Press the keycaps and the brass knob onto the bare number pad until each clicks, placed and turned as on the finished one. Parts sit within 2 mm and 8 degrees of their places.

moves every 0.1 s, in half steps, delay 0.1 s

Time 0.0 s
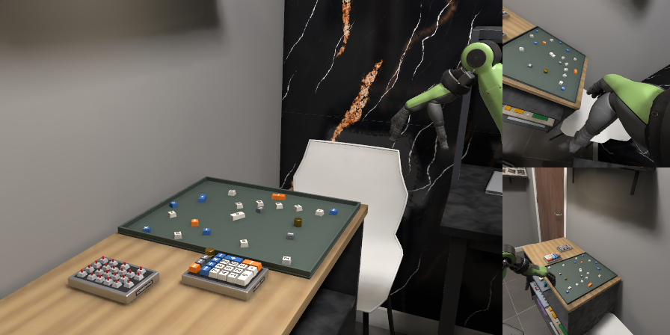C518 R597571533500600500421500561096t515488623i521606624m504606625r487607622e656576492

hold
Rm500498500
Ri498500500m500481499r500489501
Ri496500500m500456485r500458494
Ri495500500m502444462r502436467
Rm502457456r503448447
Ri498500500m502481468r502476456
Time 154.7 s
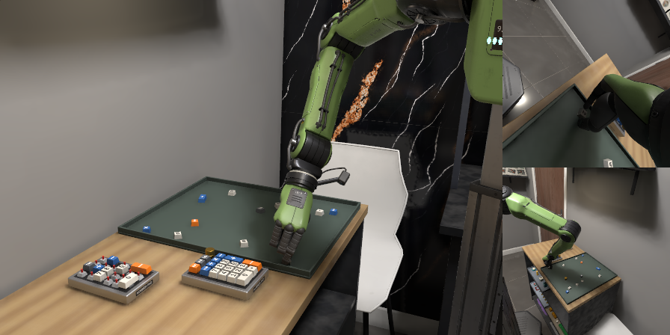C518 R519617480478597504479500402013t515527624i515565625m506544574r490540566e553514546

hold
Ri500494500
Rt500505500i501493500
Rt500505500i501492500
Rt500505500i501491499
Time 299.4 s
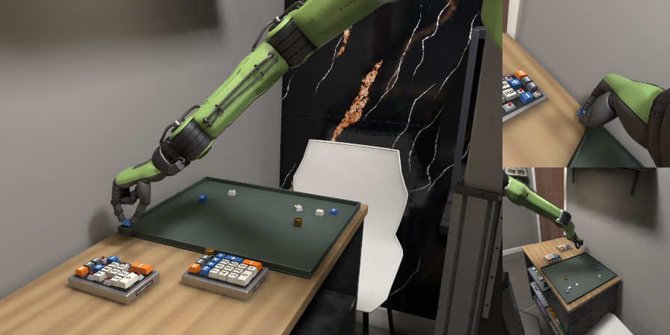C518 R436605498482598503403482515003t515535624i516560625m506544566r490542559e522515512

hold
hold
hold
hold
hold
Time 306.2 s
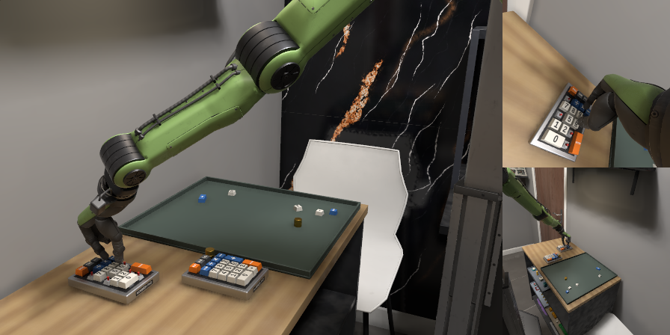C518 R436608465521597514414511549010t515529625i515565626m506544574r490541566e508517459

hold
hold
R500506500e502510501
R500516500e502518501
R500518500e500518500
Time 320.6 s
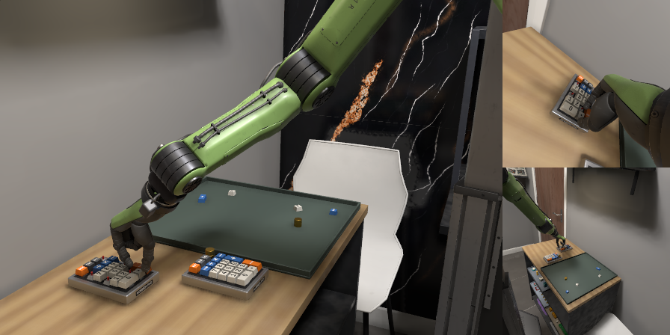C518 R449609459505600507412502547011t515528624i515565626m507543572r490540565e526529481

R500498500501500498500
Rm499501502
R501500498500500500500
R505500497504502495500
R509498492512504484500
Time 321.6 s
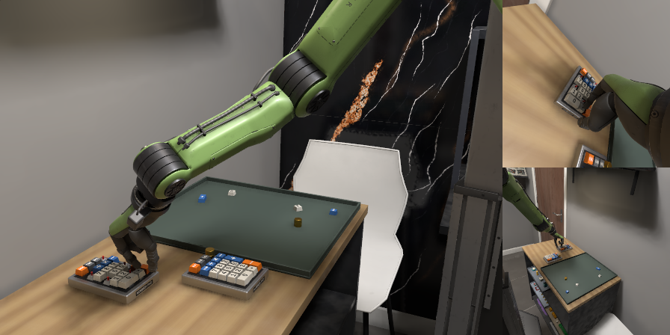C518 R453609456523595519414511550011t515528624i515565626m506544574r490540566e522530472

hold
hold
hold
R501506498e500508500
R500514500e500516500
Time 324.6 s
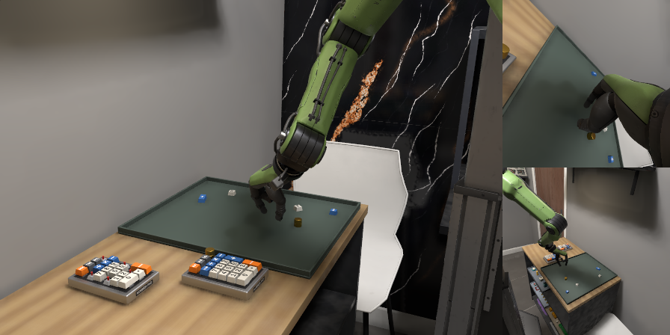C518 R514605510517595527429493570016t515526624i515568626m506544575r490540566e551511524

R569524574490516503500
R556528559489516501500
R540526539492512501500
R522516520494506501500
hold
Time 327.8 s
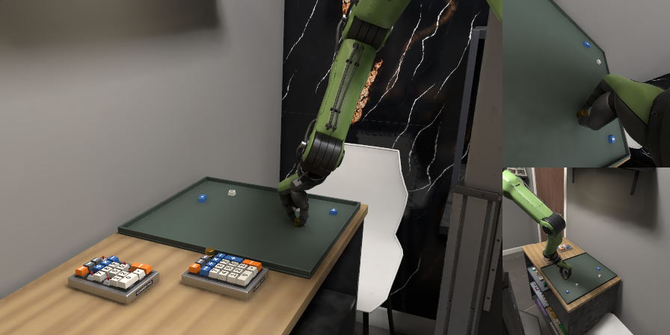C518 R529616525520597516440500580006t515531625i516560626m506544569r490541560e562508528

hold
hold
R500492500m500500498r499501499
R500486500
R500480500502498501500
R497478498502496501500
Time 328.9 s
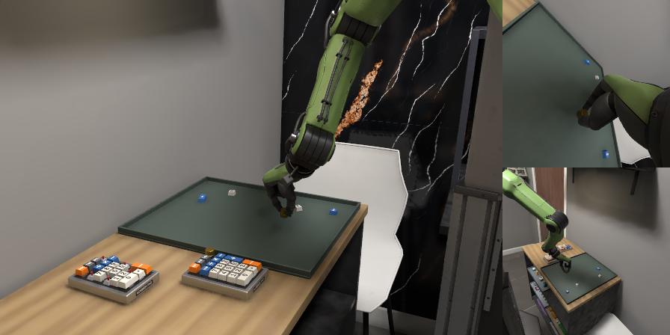C518 R518608520518594528431492572006t515531625i516560626m507544565r489542558e555506528

R404504450510490497500
R404506450507492498500
R406504451504492498500
R406502451501492498500
R404500450500492497500
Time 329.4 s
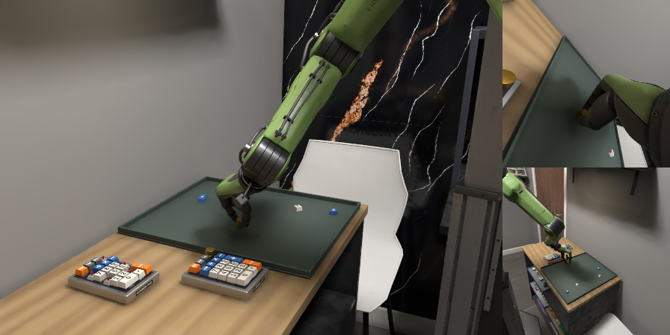C518 R493609507518592536425489565006t515531625i516560626m507544565r489542558e544519516

R406498449500492497500
R406494451498490496500
R406490454498490496500
R405486456497490498500
R405484456494488498500
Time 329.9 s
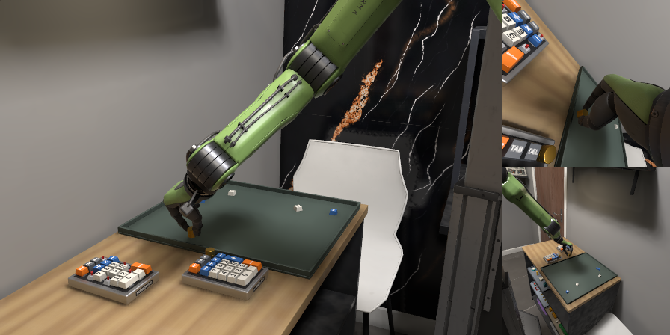C518 R467608494519591537420493559006t515531625i516560626m507544565r489542558e532526500

R405482456493488499500
R409478454492488501500
R410474452492488501500
R411470451490488503500
R416468452490488503500
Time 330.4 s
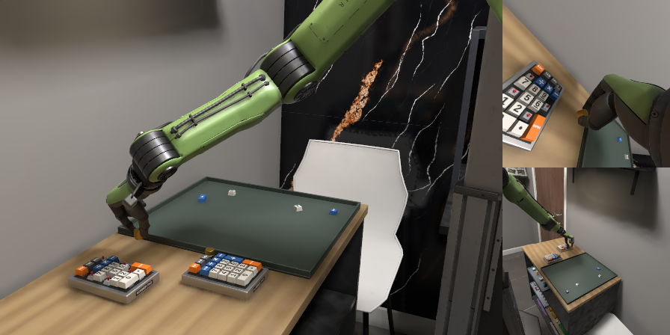C518 R442603481516593532414498551006t515531625i516560626m507544565r489542558e519526483

R433470462492488504500
R453476473495490503500
R476486486496494502500
hold
hold
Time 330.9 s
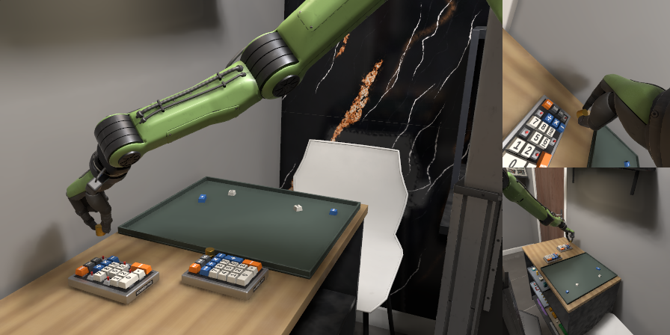C518 R429597473513595527410499544006t515531625i516560626m507544565r489542558e510522473

hold
hold
R500502500
R500510500e502510501
R501526498e502528501
R501540498e502540501
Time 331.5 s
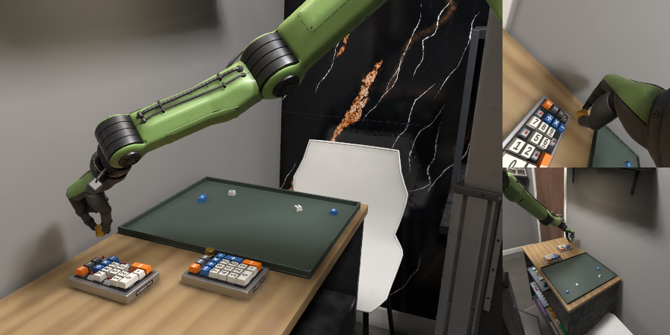C518 R429598474512595527410499544006t515531625i516560626m507544565r489542558e510523473

R500544500e500544500
R498536499e499538502
R500520500e499524502
Re499508502
hold
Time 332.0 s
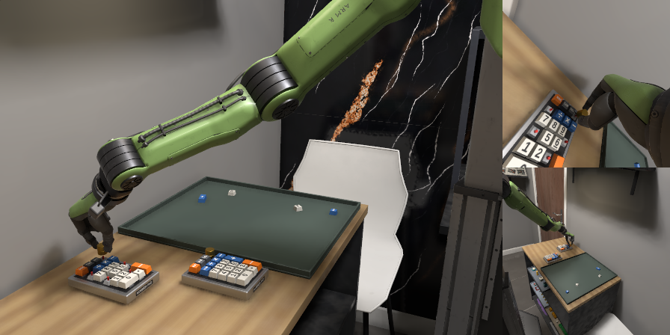C518 R429608473512595527410499544006t515531625i516560626m507544565r489542558e510532473

hold
hold
hold
R501504498499500502500
R501506498498500503500
R501508498
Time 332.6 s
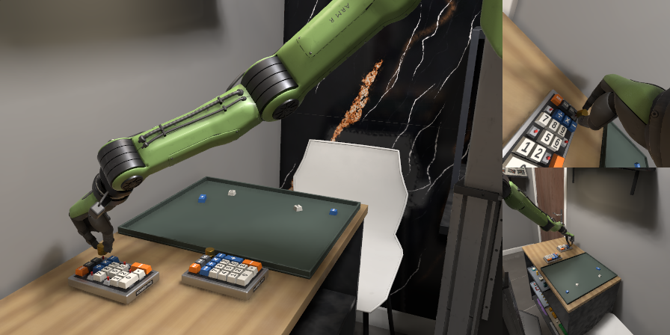C518 R429608474512596527410499544006t515531625i516560626m507544565r489542558e510532473

R501510498497500500500
hold
hold
hold
Rt500506498i501494498
Rt500502499i500498499
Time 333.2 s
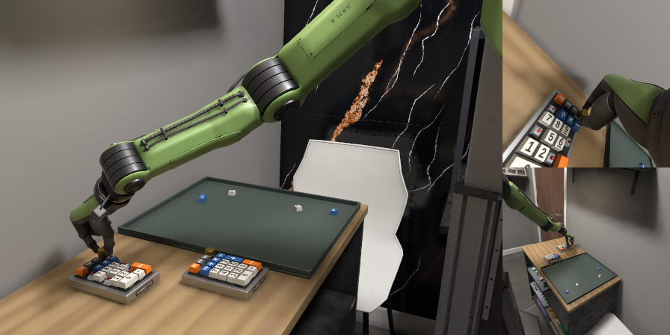C518 R429610473511596525410499544006t515531625i516560626m507544565r489542558e511533473

Rt500499500i500501500
Rt500498500i500502500
Rt500497500i499503500
Rt500495500i499504500
Ri499506500m500499503r500499504
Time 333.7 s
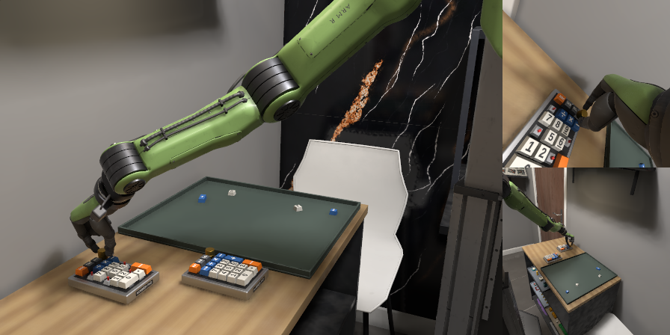C518 R429610473511596525410499544010t515529624i515562626m507544565r489542558e511533473

Rt501499500i500504499m500498504r500499505
Rm500499507r501498506
Rr501499505
Rm500501504
Ri500499500r500500502
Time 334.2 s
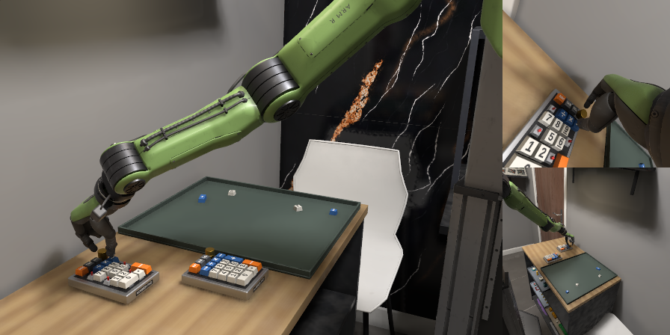C518 R429610473511596525410499544014t515526624i515567625m507543572r490540565e511533473

R500498500t500501500m500501502
R500490500502500501500
R500482500503500502500
R500486500
hold
hold
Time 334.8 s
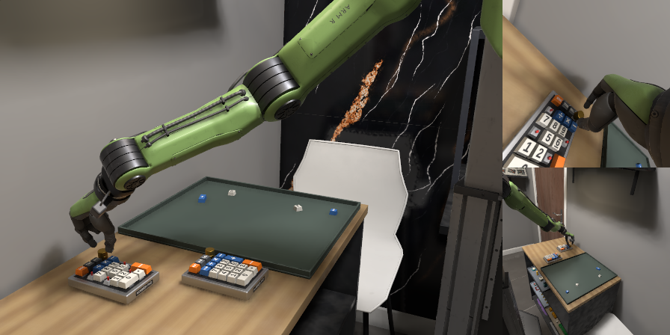C518 R429607473510596527410497544013t515527624i515566625m507544574r490540566e511533474

hold
R505496494503506490500t500502500i500499500
R510494490506510479500t501507499i501495499m500500498r500500498
R514494488507508475500t500502500i500499500m499500500r499500500
R514496488506502477500t500505499i500496499m499500499r500500499
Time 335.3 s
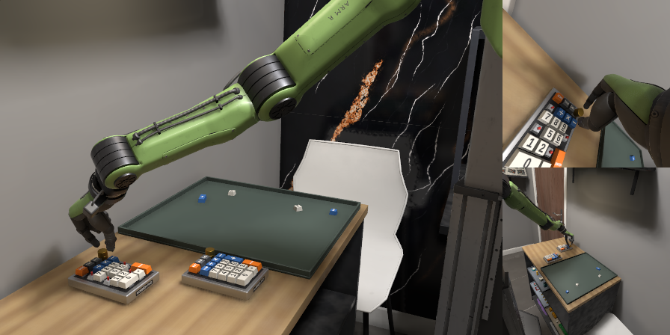C518 R431606472520594528412504548008t516531624i516564625m507544573r490540565e509532470

R511498493504500485500t499500500i499501500m500500501r500500501
Rt499498501i499501501m500500501
R502500501501500498500t500496501
hold
hold
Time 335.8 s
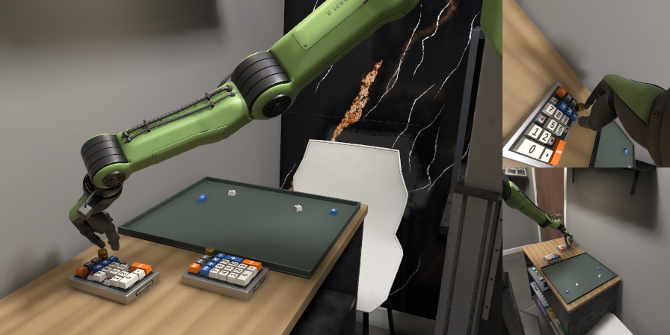C518 R433606471529591530413512548010t515530625i515565626m506544574r490540566e506530465

hold
R500504500e500508503
R500510500e500514503
R500510500
hold
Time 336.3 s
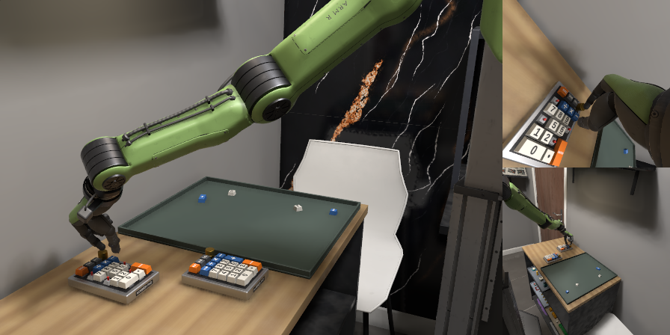C518 R433607471529591531413511548011t515529625i515565626m506544574r490540566e506531465

hold
R501506498
R501510498e500508500
R501512498
hold
Ri500501500
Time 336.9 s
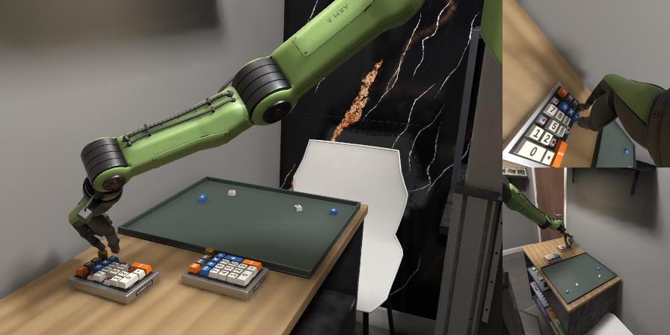C518 R433607471528591531413511549011t515529625i515564626m506544574r490540566e506533465

hold
Ri500501500
hold
R501508498t500499500i500503500
R501504498
R501498498501500498500i500504500
R501490498503500500500
R499484502504498501500
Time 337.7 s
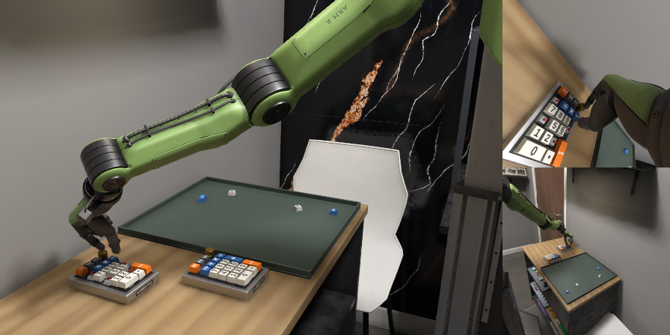C518 R433607471529590531413511549013t515528625i515567625m506544574r490540566e506533466

R493478515506490505500i500499501
R489476530509480507500
R490480545513472510500i500498500
R492488555514468511500
R500502568513466513500
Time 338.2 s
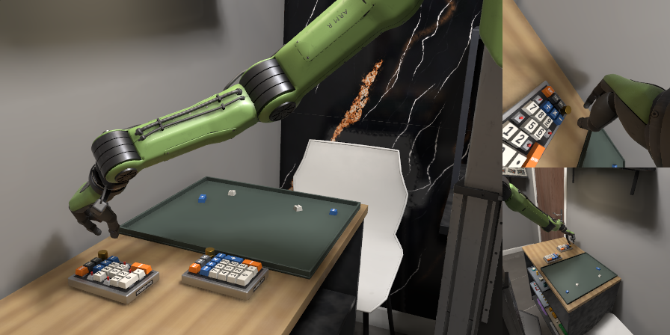C518 R430602479517589543406501535013t515528625i515566626m506544574r490540566e509533475

R508514577510464513500
R516526589509462512500
R523528600505462507500
R530528607502462504500
R533520607498462499500
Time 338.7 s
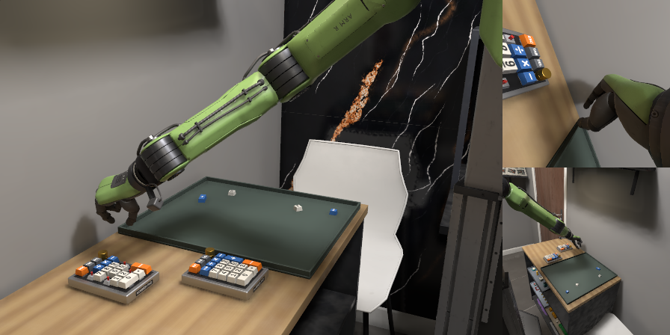C518 R433607502493585552400491501012t515528625i515566625m506544574r490540566e518529499

R538512604496462492500
R541506596496464486500
R544502590495466483500
R544498586493468479500
R550498582493470479500
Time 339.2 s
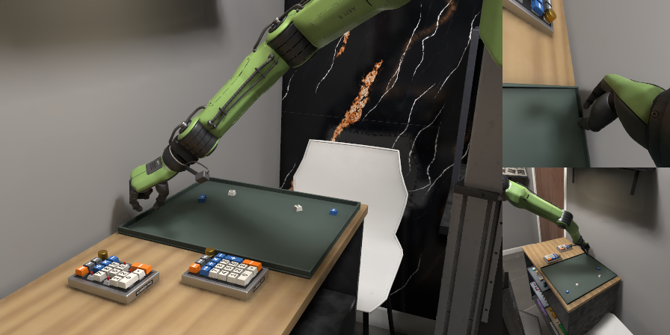C518 R443609528485588545405500468012t515528625i515566625m506544574r490540566e522514516

R557496583493472479500
R564494583492472481500
R570490583491474483500
R579488580490478484500
R586484575491478485500
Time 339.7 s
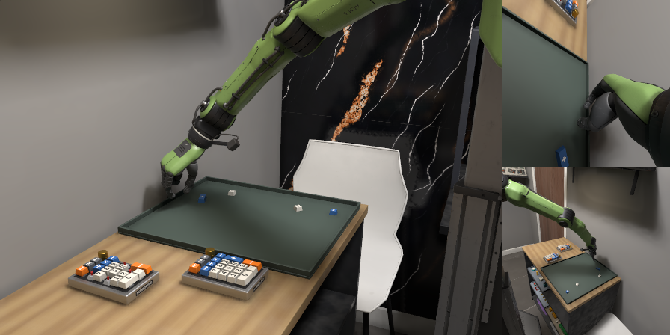C518 R459608550490593535417512445012t515528625i515566625m506544574r490540566e526509522

R591478569491478485500
R593472563493480487500
R594468559493480489500
R592466552493480489500
R574468538495482491500
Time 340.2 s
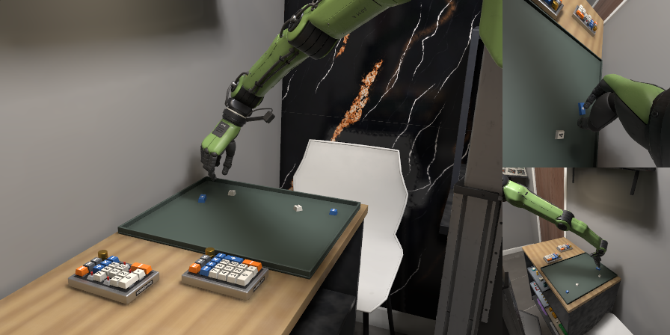C518 R483601568495596527431516429012t515528625i515566625m506544574r490540566e533510525

R551474525497488495500
R525486510497494498500
R509496502
hold
R500500500
B500500502
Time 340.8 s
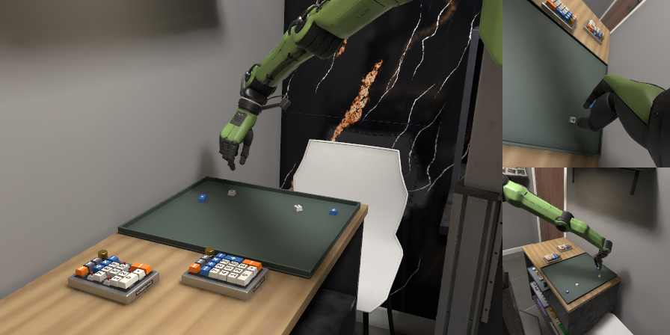C518 R492597572496597524438517424012t515528625i515566625m506544574r490540566e537510527

B502500513
B506500531
R495500496 B509500548
B511500557
B511500556
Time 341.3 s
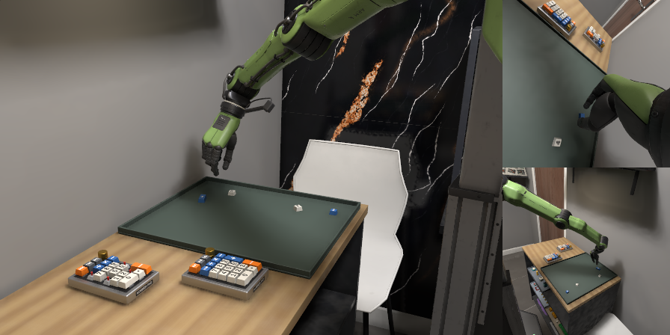C518 R479597557494597523445516418012t515528625i515566625m506544574r490540566e530510519

B509500546
B505500528
B505500509
R505500507 B514500498
R503500502 B529500494
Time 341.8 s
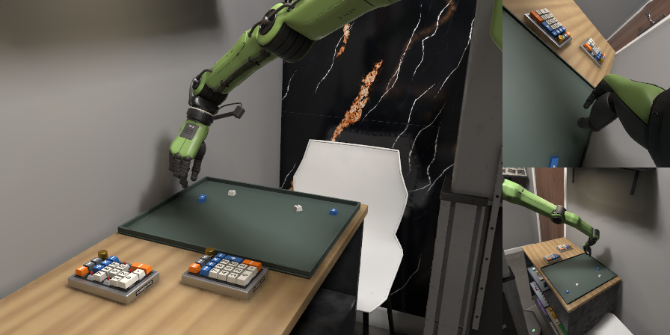C518 R465597538492597523455517412012t515528625i515566625m506544574r490540566e518510503

B544500494
B553500494
B556500494
B553500493
B544500494
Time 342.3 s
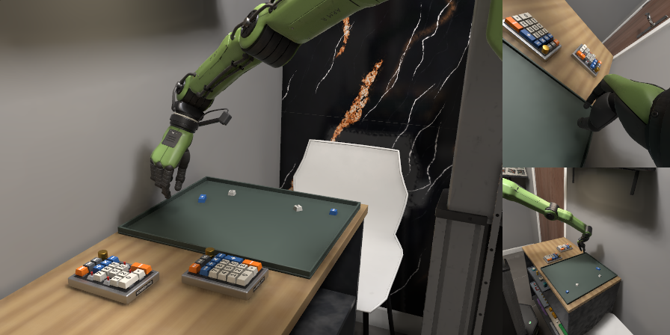C518 R456597518492597523453517413012t515528625i515566625m506544574r490540566e510510485

B530500495
B514500497
B503500493
B499500481
R503500505 B498500465
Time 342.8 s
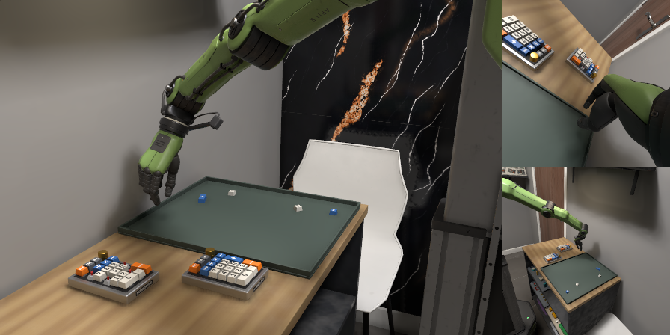C518 R454597512493597523451517414012t515528625i515566625m506544574r490540566e505510475

R502500501 B498500451
R502500501 B498500441
R503500502500500500500 B499500433
B499500427
B498500424
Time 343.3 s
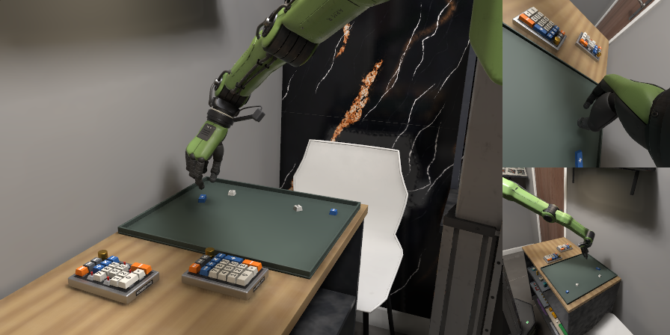C518 R479597540498597525435517426012t515528625i515566625m506544574r490540566e519510491

B498500426
B498500430
B498500437
B499500446
R498498499 B499500458
